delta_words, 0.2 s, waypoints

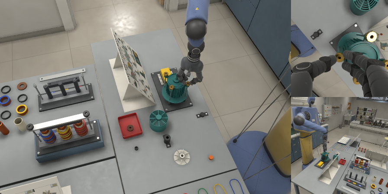R 226 1155 876, 0 100 0, -92 0 40, 12, tips 0 -18 177, 15 17 178, -15 17 178. Base. Camera 1357, 0 83 56, 100 0 0

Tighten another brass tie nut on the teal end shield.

R left 1 ccw 1 open 1t500500500i500500500m500500500 B500500500
